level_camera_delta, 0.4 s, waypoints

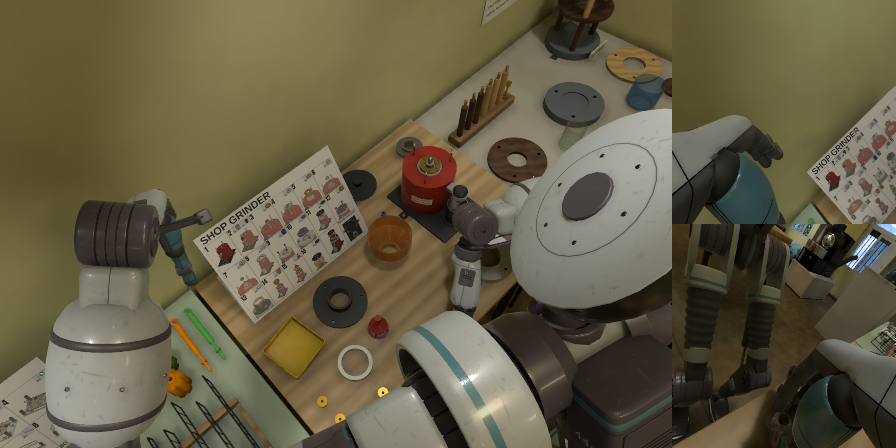R 227 1181 468, 0 100 0, -30 0 -95, 14, tips 22 42 153, 34 76 155, 9 76 155. L -342 699 411, 0 100 0, 45 0 -89, 119, tips 21 14 152, 30 -130 154, 6 -130 154. Base. Camera 1208, -7 85 53, 100 9 0

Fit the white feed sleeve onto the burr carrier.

R496447509500505500486t501507498i499496498m500496498 L500500500 B500500500
